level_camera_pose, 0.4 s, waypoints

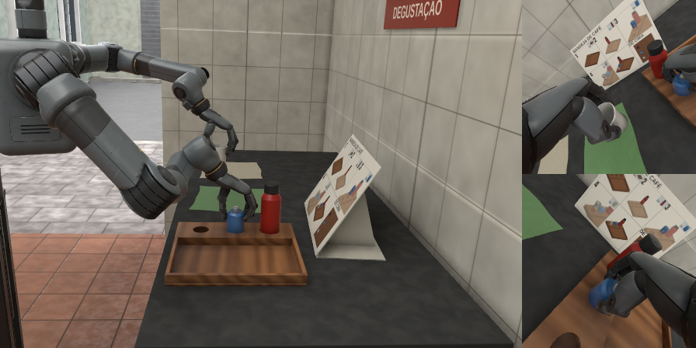R -54 498 1253, -1 100 0, 98 1 22, 43, tips 17 16 124, 26 74 125, 6 78 125, -15 69 121. L -118 356 1438, 0 100 0, -99 0 -11, 40, tips 17 -18 123, 26 -72 125, 6 -75 125, -14 -67 121. Base. Camera 577, 1 29 96, 100 -4 0
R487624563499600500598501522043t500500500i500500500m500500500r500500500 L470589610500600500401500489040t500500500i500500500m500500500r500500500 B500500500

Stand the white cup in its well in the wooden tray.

R487626563499600500598501522028t501516498i499493498m500492498 L470589609500600500401500489025t501487498i500507499m500506498
